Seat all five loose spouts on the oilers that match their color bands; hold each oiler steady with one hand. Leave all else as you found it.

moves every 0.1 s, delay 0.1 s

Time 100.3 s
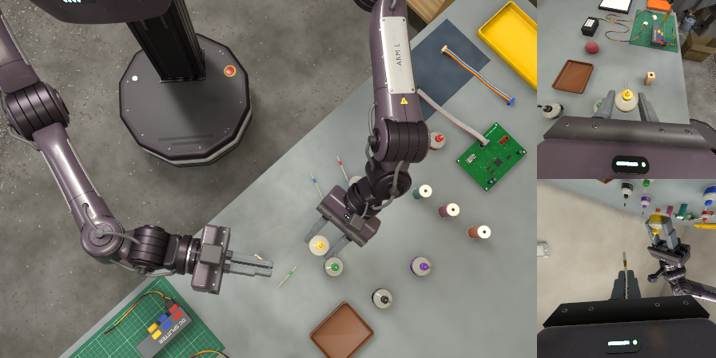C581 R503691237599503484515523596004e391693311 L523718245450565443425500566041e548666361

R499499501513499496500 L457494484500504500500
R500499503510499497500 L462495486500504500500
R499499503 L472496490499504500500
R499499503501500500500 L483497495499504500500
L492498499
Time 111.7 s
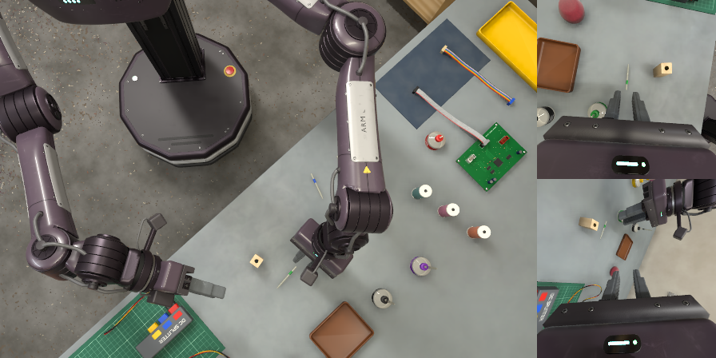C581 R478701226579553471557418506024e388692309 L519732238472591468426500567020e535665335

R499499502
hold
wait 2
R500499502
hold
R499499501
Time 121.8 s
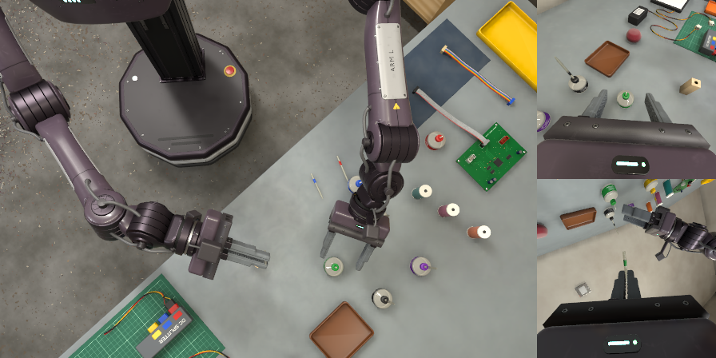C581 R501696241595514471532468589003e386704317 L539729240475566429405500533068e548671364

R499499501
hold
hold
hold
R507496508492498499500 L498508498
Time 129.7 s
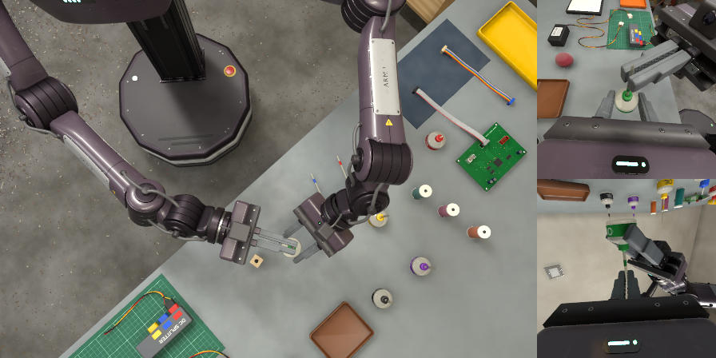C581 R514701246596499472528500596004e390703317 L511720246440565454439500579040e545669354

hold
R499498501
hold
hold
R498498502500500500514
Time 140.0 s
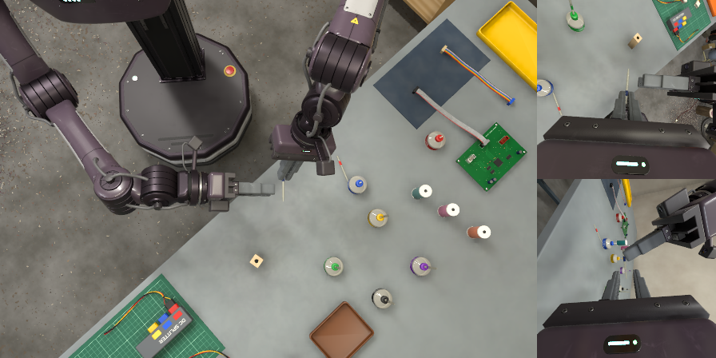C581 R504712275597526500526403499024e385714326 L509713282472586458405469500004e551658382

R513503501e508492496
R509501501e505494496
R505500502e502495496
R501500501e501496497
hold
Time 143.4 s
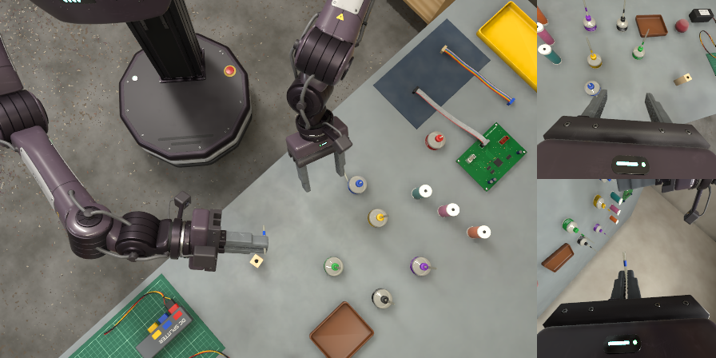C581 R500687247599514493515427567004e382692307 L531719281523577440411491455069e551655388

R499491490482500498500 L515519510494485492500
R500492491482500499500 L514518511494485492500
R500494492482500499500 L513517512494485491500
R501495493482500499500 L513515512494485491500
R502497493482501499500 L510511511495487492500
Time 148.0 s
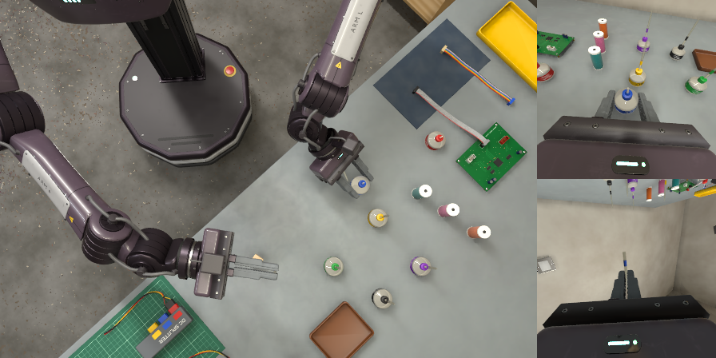C581 R505683237599500485515499599004e384685304 L554735279562556445434500425041e551663380

L488475468499517500500
L482476465499518500500
R499499501499500500500 L477476464500518500500
L472477464500518500500e499506484
R498498502 L469479464499518500500
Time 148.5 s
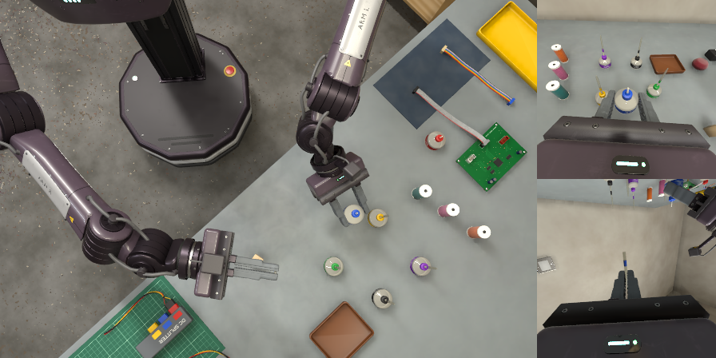C581 R505684236599500485515500599004e384684304 L546722260542556429414500450041e551662379

L466480464499518500500
L464482466500518500500
L463482468500518500500
L463485471500517500500
L464486476499517500500
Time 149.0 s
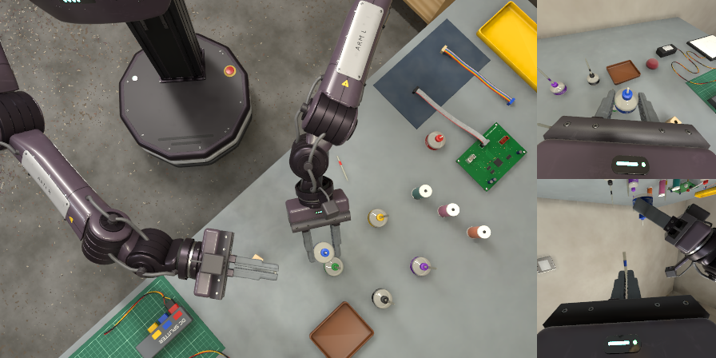C581 R505683236599500485515500599004e384684304 L527713241515556419402500482041e549667368

L464487480499518500500
L466489486500518500500
L469490492500518500500e496499486
L473492499500518500500
L477494505500517500500
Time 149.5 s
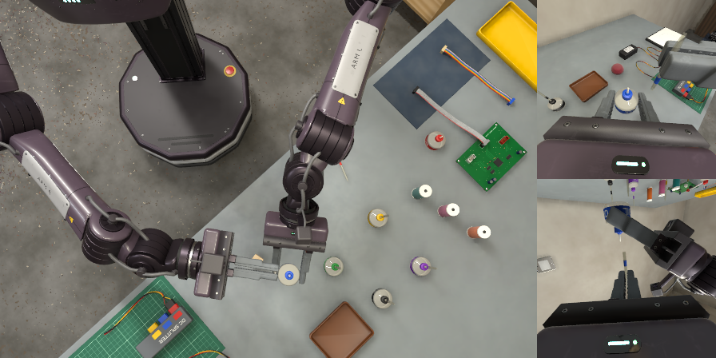C581 R505683236599500485515500599004e384684304 L509707232487556418401500515041e547669359

L484497509500514500500
L490498510500511500500
L495499507
hold
hold
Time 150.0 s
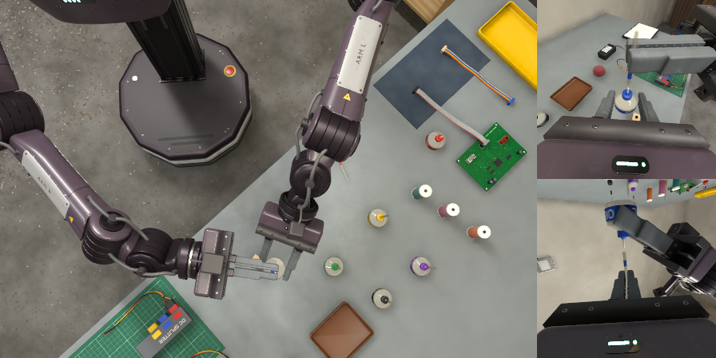C581 R505683237599500485515500599004e384684304 L503706235472556422406500534041e548668361

R498500502 L498499501
R499500503
R499501503
hold
R498500502
hold
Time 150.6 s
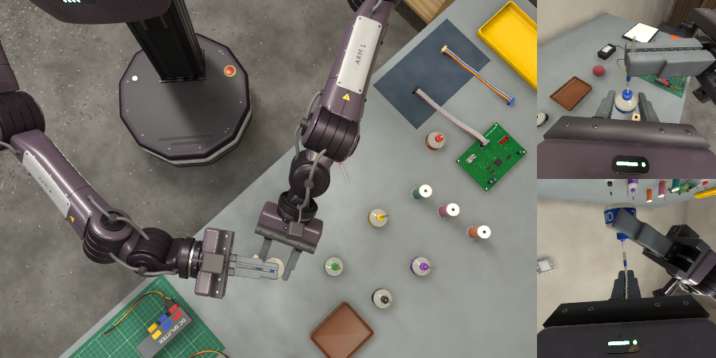C581 R505684237599500485515500599004e384685305 L503706235472556422406500534041e548668361

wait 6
R498499502
R497500502
hold
R498501502
R499501502
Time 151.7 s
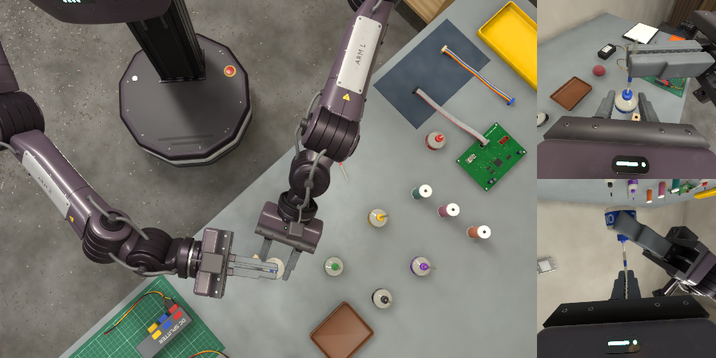C581 R505685237599500485515500599004e384685305 L503706235472556422406500534041e548668361

R499502502
R498502502
R498502502
hold
L499498501
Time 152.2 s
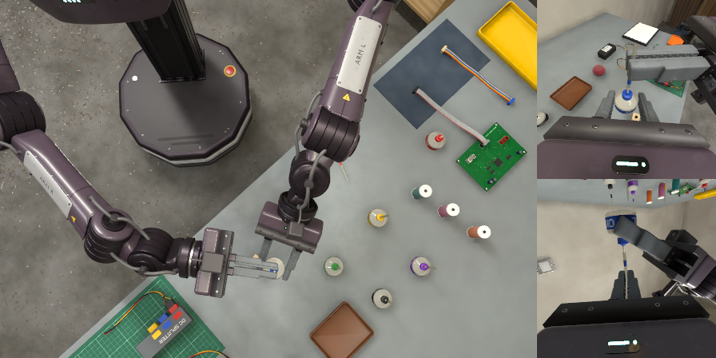C581 R505686237599500485515500599004e384686305 L503707235472556422406500534041e548668361

R498500502
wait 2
R498503502
R498506502
R498507502
R499508502
R499508502
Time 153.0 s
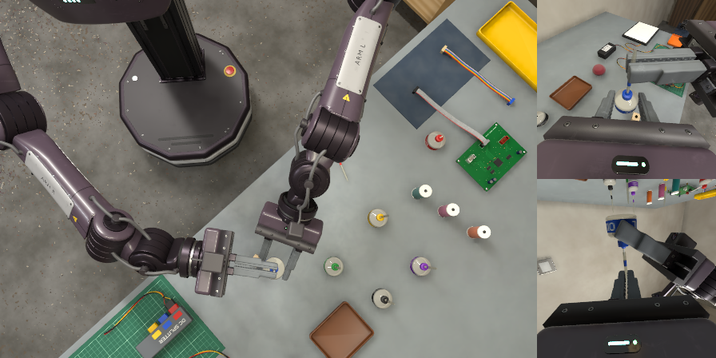C581 R505687237599499485515500599004e384686305 L503707235472557422406500534041e547668360

R498509502
hold
R498506502
R499501502
R499498502
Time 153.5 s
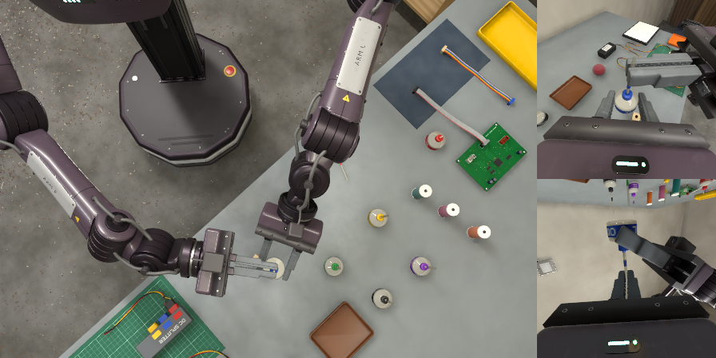C581 R505689237599499485515500599004e384687305 L503707235472557423406500534041e547668360

R498496503
R498496503
L500500502500500500500
R499498502
hold
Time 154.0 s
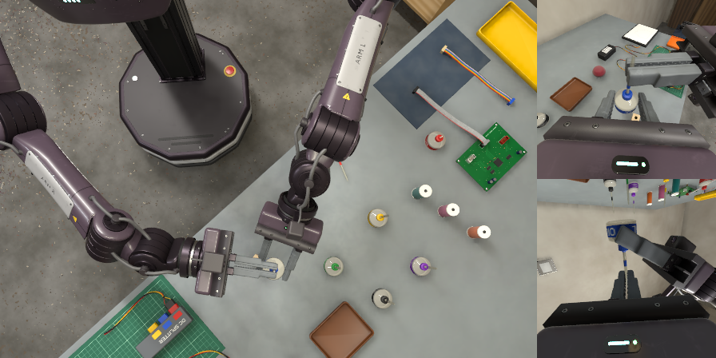C581 R505688237599500485515500599004e384686305 L503706235472556422406500534041e548668361

hold
R498498502500500500514
hold
hold
R498497502
hold
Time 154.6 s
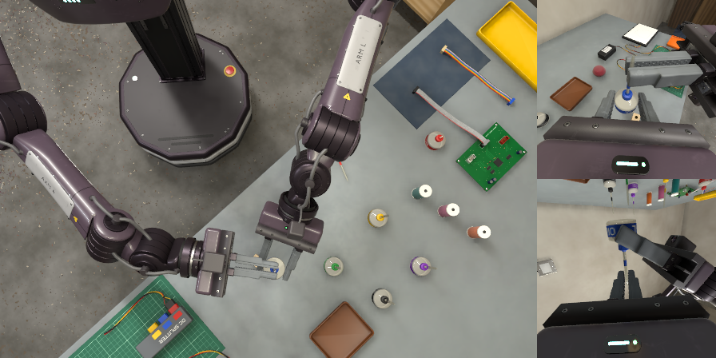C581 R505688237599500485515500599014e384686305 L503706235472556422406500534041e548668361

hold
R496499502
R488499503 L499499501500495500500
R480499504501501499500 L501499502500490500500
R477499505505502499500e479512501 L503499503499486500500
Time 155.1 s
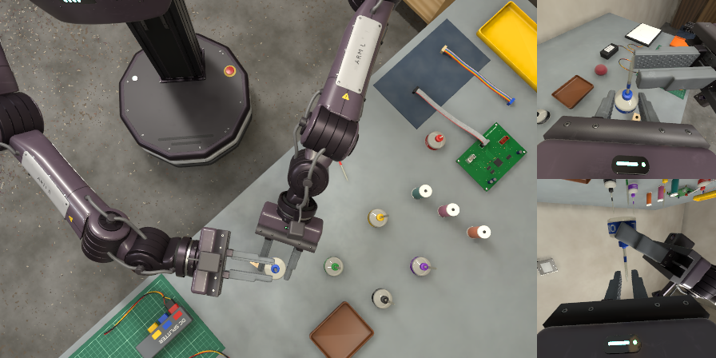C581 R502687237599500485515500599018e382687305 L503707235476556421404500529041e548668361

R479500505509502498506 L506499504499484500500
R485502506512503497500 L509501507500483500500
R489505506515505497500 L512502509500482499500
R491506507516505497500 L514503511500482499500
R492507508516505497500 L515504514500483500500
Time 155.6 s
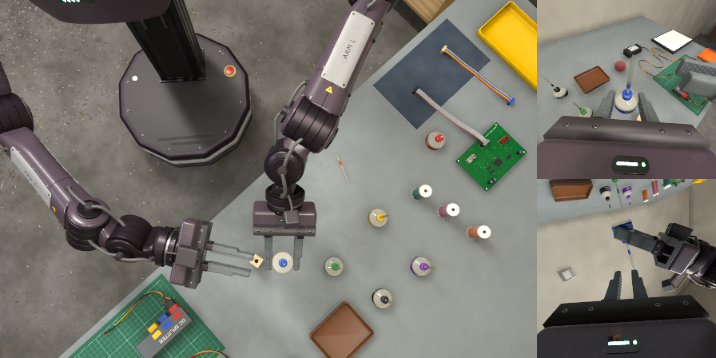C581 R493689239598500478522478595020e372697308 L509708238502556417400500498041e548668362

R492510510516505497500 L517505516500483500500
R494512511515505497500 L519506518500483500500
R496514512515505497500 L522507521500483500500
R498515514516505496500 L525509524500482500500
R499518515516505496500 L527510527500483500500
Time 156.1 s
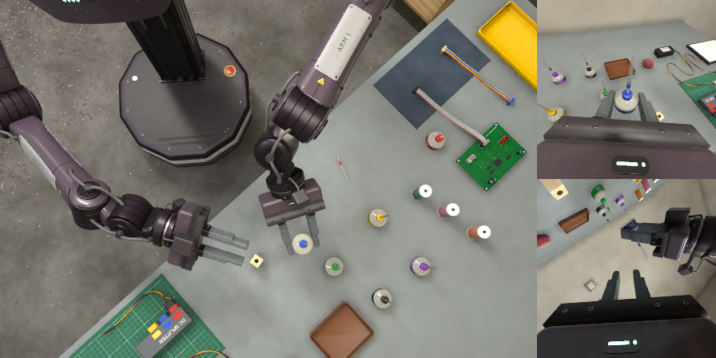C581 R491696245595503469528450582024e370708316 L520712248528556422406500466041e548668364

R501520515516505497500 L530512529501483499500
R503520514516505497500 L531515532501483499500
R506520514515505497500 L533517534500483500500
R510520512515505497500 L533519534500484500500
R514519509515505497500 L533521534500486500500
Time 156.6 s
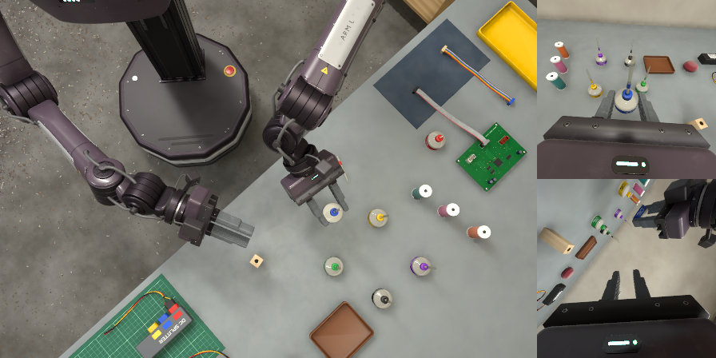C581 R493708252592508461531426559024e373718327 L537720265551556435421500438041e550666371

R514513503512504498500 L531524532500487500500
R511507500509503499500 L528526530500488500500
R505502499 L523531525501490500500
L516533518500493500500
L508527510
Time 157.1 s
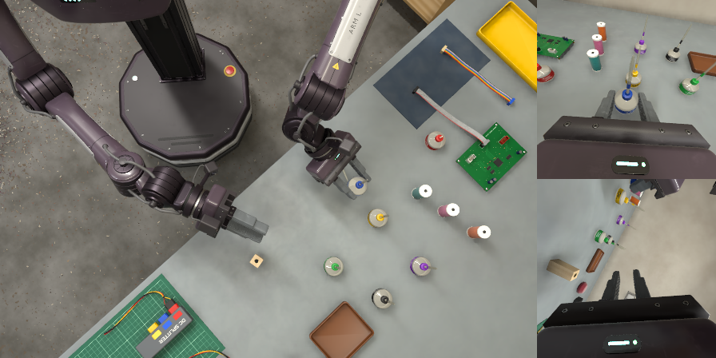C581 R499713253590512458532416544024e380719332 L553736280564556448437500423041e551664378

L501517504500499499500
L498511502
L499507501500500500523
L499504501
hold
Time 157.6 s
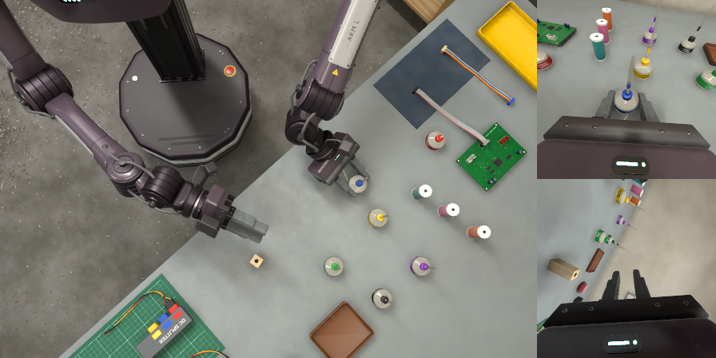C581 R499713253590512458532416544024e380719331 L554744281566556449439500421041e551666378

hold
hold
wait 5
R499499500
hold
R499499501
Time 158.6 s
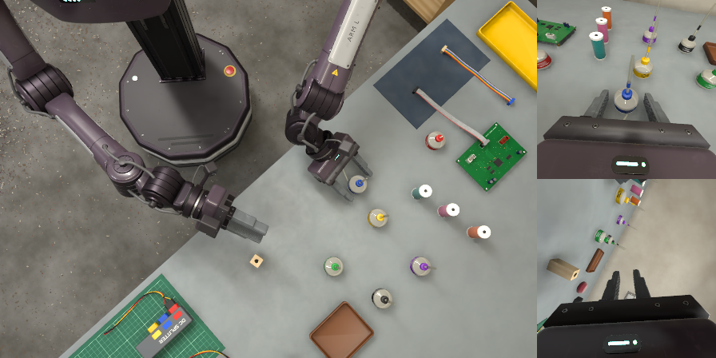C581 R499713253590512458532416544024e380719331 L554744281565556449438500421064e551666378

hold
hold
L492493506
L485487511
L483485513502501501500
L484487513505503503460
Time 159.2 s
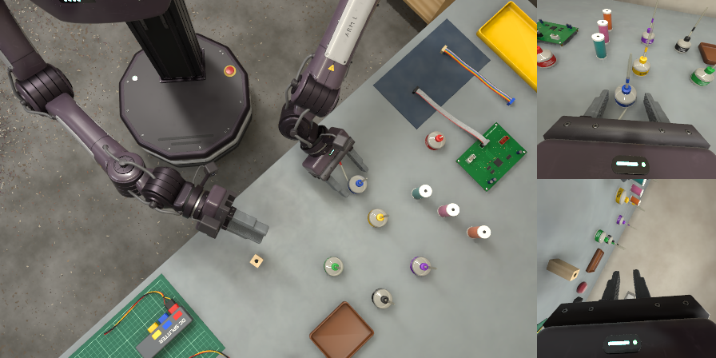C581 R499713253590512458532416544024e380719331 L550741284565556449438500422064e551665379

L488492510509505505460
L493496507513506507460
L495496506514507508500
L494496508513508509462
L494494509513509509500
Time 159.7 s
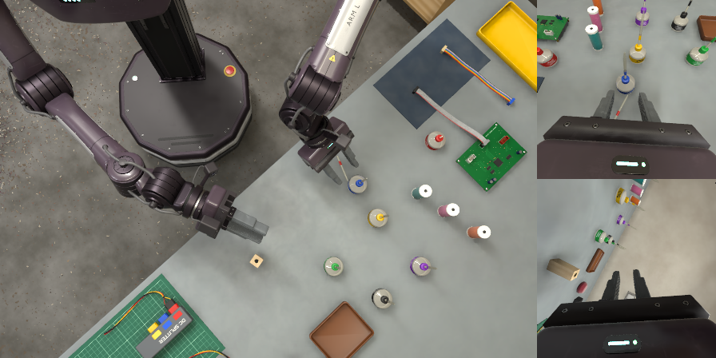C581 R499713253590512458532416544024e380719331 L545738288552573455429507430036e551662380

L494493509513509509500
L495492510512509509500
L496491510512509509500
L496491512512510510500
L496490512511510510500
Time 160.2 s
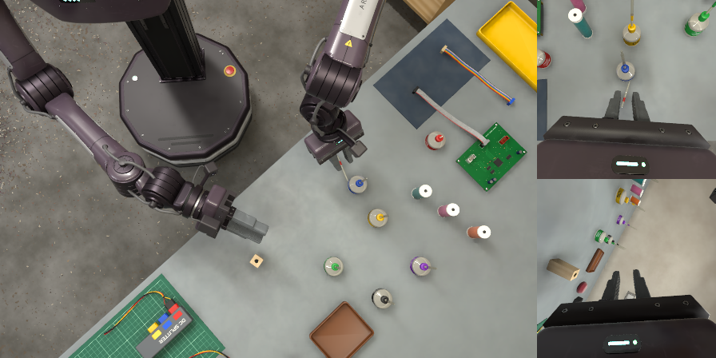C581 R499713253590512458532416544024e380719331 L543734294530589467416508446020e551658383

L497490514510510510500
L496491513509510510500
L497496511507508508500
L499501507505505505500
L499502504503503503500
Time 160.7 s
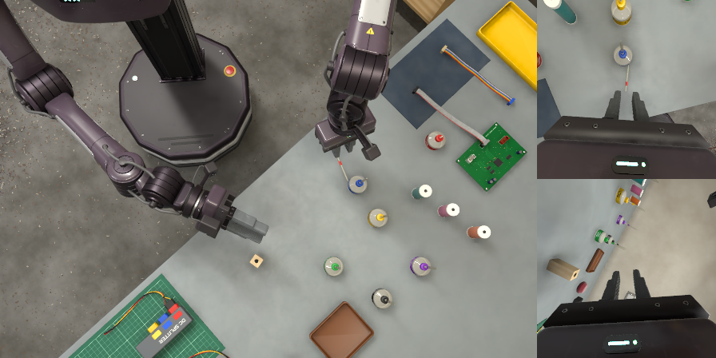C581 R499713253590512458532416544024e380719331 L542731300510597479408501462020e551656386

hold
hold
hold
L500509499
L501520497
L501524496
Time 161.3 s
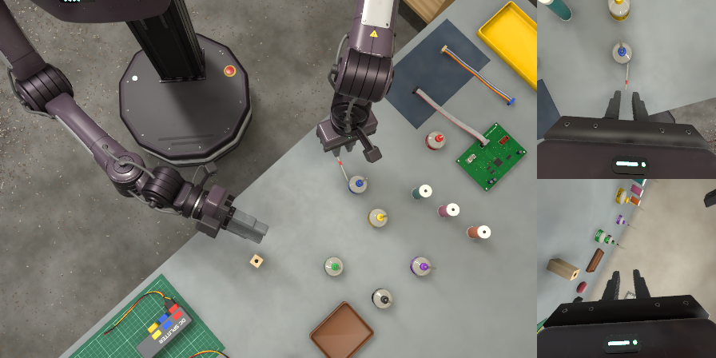C581 R499713253590512458532416544024e380719331 L542733300508598481407500464020e551656385

L501523496
L501519497
L500515498
L499510499
L499506499
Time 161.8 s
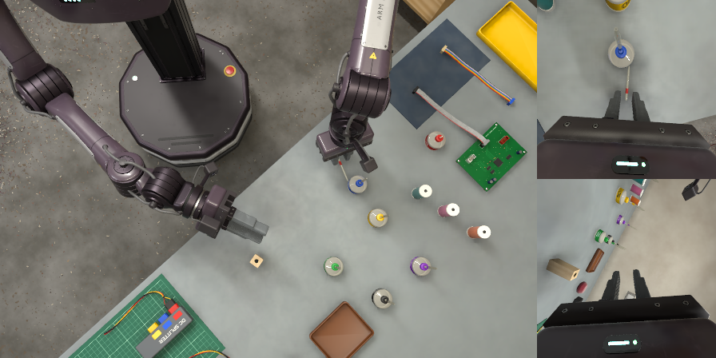C581 R499713253590512458532416544024e380719331 L543745298507598481407500463020e551660381

L499503500
L499502500
hold
hold
L499500501500500500480
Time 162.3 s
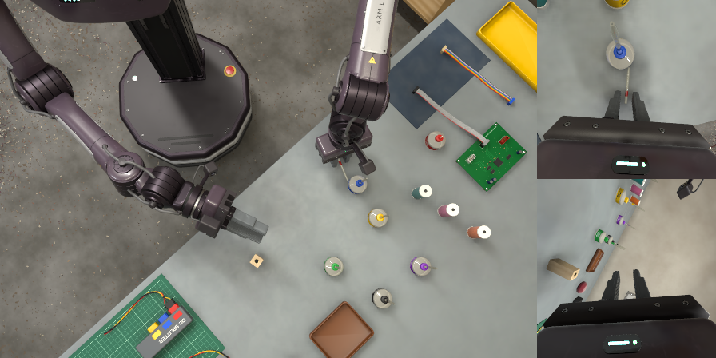C581 R499713253590512458532416544024e380719331 L543747297508598481407500463020e551660381

hold
hold
hold
hold
hold
hold
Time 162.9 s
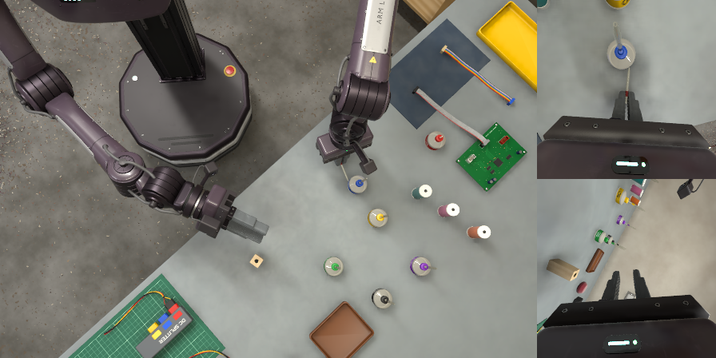C581 R499713253590512458532416544024e380719331 L543747297508598481407500463004e551660381

hold
hold
L499490501
L499479500
L498472499497505499500
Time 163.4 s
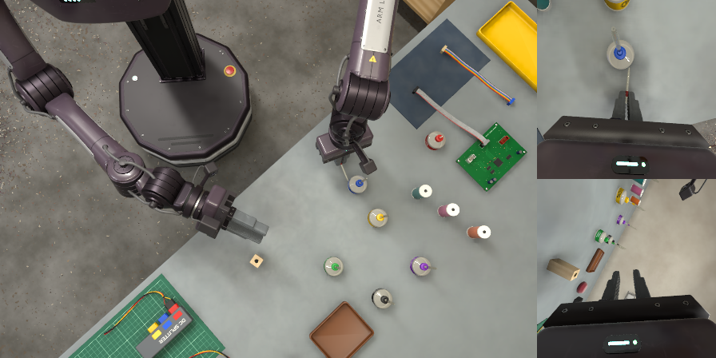C581 R499713253590512458532416544024e380719331 L543745297508598481407500463004e551660381

L496471497494510499500
L493472492493513499500
L490475487492515499500
L487478482491516500500
L484479480491516500500
